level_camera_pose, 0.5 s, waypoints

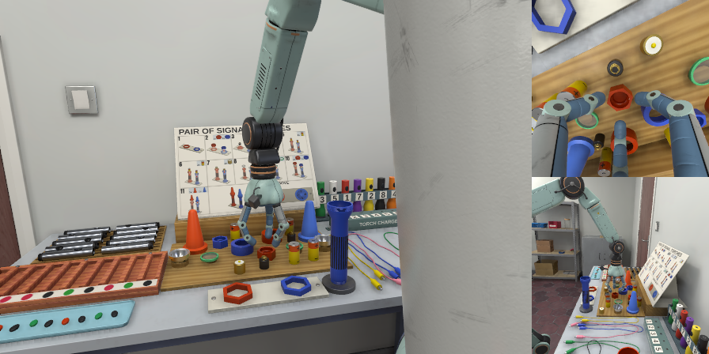R -9 292 722, 0 100 0, -73 0 68, 46, tips 0 -31 146, 27 15 146, -27 15 146. Base. Camera 351, -1 19 98, 100 3 0
R498573430500600500427500568046t500500500i500500500m500500500 B500500500

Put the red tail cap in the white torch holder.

R498580431500600500426500567046
